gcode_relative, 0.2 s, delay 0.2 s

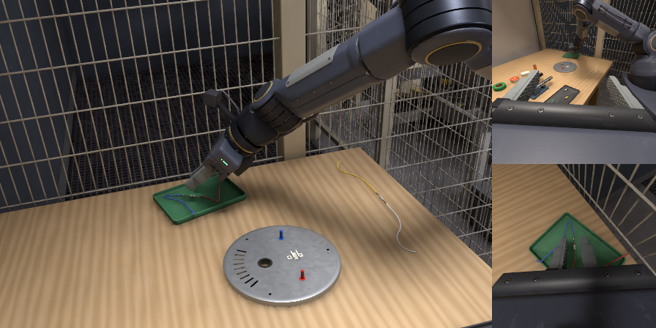R 356 -717 44, 27 -68 -68, -93 -37 0, 20. L 466 93 254, -17 -98 -7, -98 17 -8, 110. Camera 940 -171 505, -71 -52 -48, -56 82 -6

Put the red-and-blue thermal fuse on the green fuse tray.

T1 G91 G1 X-8.0 Y19.7 Z23.7 A0.0 B0.0 C0.0 S59.8
